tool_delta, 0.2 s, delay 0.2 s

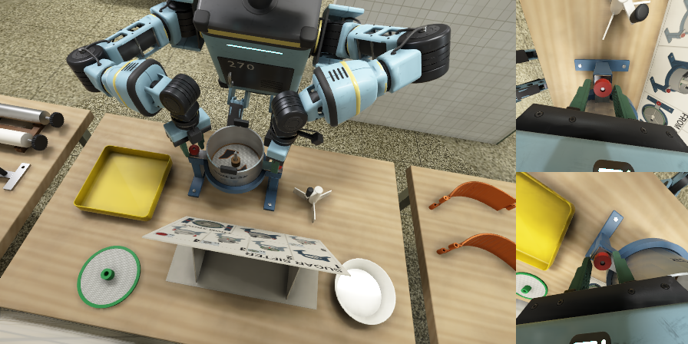R -151 648 467, 0 100 1, 80 0 60, 39. L 96 648 426, 0 100 -1, -37 -1 -93, 39. Base. Camera 803, 5 85 52, 100 -6 0

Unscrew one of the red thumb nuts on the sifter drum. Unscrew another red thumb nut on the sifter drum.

R500500500499500602500 L501501500500500602500 B500500500
